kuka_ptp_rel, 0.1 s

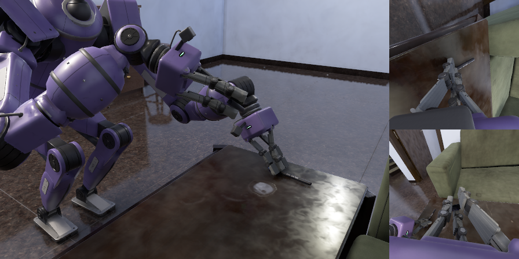R joints 90 54 -21 117 -151 73 61, 827 -73 271, 87 28 -40, 14 -93 -35, 8. L joints 78 31 -2 93 19 -83 104, 855 157 23, 62 -9 -78, 78 -10 62, 0. Torso joints 21. Camera 1131 -625 463, -55 74 -38, 81 59 0

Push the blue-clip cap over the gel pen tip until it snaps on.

R: GRIP(0.0)
L: PTP_REL {A1 -1.32, A2 0.01, A3 0.26, A4 2.44, A5 -0.06, A6 -1.08, A7 0.41}
L: GRIP(0.6)
